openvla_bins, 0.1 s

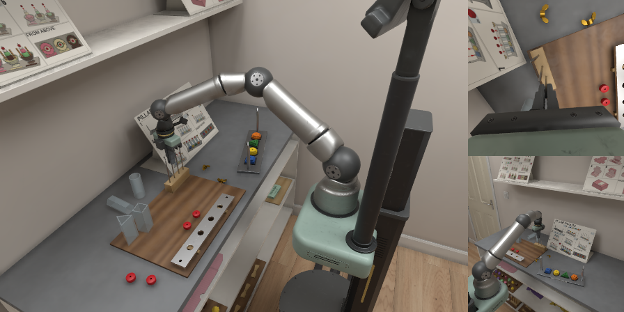R -250 18 1254, 5 82 57, 76 34 -56, 4. Camera 1671, -5 -82 -57

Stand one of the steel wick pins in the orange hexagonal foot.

128 122 124 128 128 128 0
